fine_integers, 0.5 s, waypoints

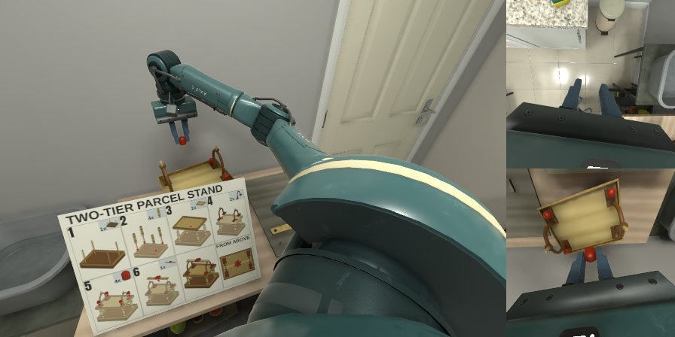R 568 -403 1132, 10 -6 -99, 44 90 -1, 20. L 456 457 1165, 20 18 -96, 65 -76 -1, 34. Base. Head -56 36. Camera 78 -73 1412, 45 -67 -59, -83 -55 0
56756,-40330,113197,6898,29458,-556,2042,45599,45663,116520,-28344,-10373,-3850,3362,0,0,0,-9843,6299

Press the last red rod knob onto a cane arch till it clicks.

65680,-36237,104099,6054,29569,-372,0,45620,45671,116493,-28334,-10378,-3826,3362,-13,-2,0,-9823,6295
